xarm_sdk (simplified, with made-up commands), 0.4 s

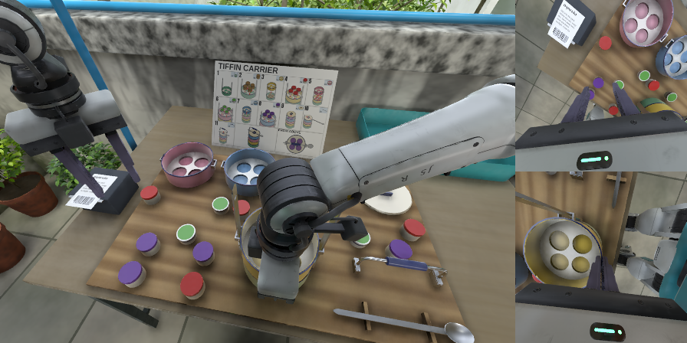R 289 -7 111, 0 1 -100, -100 5 0, 3. L 397 317 223, 0 0 -100, 67 -74 0, 55. Base. Camera 150 9 546, 69 8 -72, 11 -99 0
right.set_servo_cartesian([289.2, -7.2, 111.4, -179.7, 0.4, -92.8])
right.set_gripper_position(23)
left.set_servo_cartesian([397.0, 317.1, 223.1, 179.8, -0.1, 42.0])
left.set_gripper_position(368)
base.move(0.0, 0.0, 0.0)

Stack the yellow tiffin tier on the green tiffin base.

right.set_servo_cartesian([290.1, -7.1, 109.0, -179.6, 0.4, -92.4])
right.set_gripper_position(149)
left.set_servo_cartesian([396.9, 317.0, 223.3, 179.8, -0.2, 41.9])
